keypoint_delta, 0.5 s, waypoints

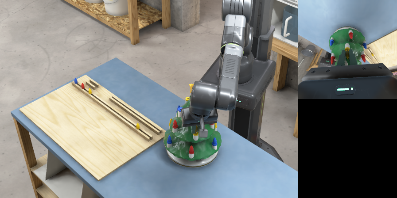R 109 1127 1230, -5 93 36, -99 0 -13, 12. Base. Camera 1298, -3 63 78, 100 4 0

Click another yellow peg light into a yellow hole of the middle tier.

R500511504488500498510500501 B500500500
